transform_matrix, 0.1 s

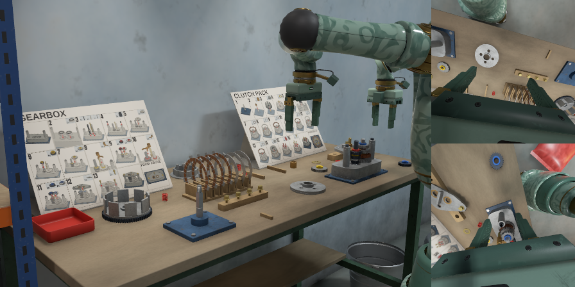R 362 -161 169, -1 0 -100, -99 13 1, 53. L 379 274 219, 1 0 -100, 0 100 0, 110. Base. Camera -457 1378 466, 72 -66 -22, -67 -74 0
right matrix: -0.131 -0.991 -0.012 0.362 -0.991 0.131 0.000 -0.161 0.002 0.012 -1.000 0.169; gripper: 0.053
left matrix: -1.000 0.000 0.008 0.379 0.000 1.000 0.003 0.274 -0.008 0.003 -1.000 0.219; gripper: 0.110
base: 0.000 0.000 0.000

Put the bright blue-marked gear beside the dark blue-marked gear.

right matrix: -0.166 -0.986 -0.009 0.373 -0.986 0.166 0.008 -0.104 -0.007 0.010 -1.000 0.169
left matrix: -1.000 0.001 0.008 0.379 0.001 1.000 0.002 0.274 -0.008 0.002 -1.000 0.218
